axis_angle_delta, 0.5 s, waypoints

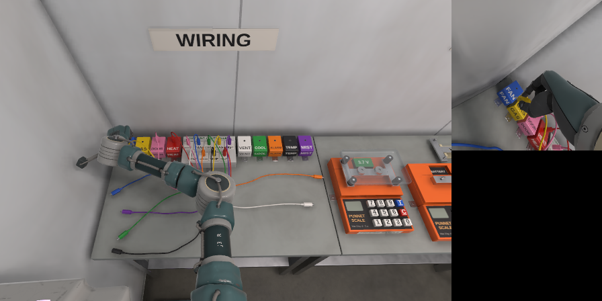R 655 175 113, 24 -6 -97, 89 41 19, 2, tips 18 34 124, 18 57 126, 7 45 63, -10 43 56, -22 42 51. Base. Camera 114 -176 910, 54 -2 -84, -2 -100 1

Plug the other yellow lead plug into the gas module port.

position: 5.0 -1.8 0.7; rotation: -0.84 -0.43 0.32 22.7; gripper: 0.0; thumb: 0.1 1.3 -0.4; index: 0.1 -1.5 -0.6; middle: 0.0 0.0 0.0; ring: 0.0 0.0 0.0; little: 0.0 0.0 0.0
base: 0.0 0.0 -0.1
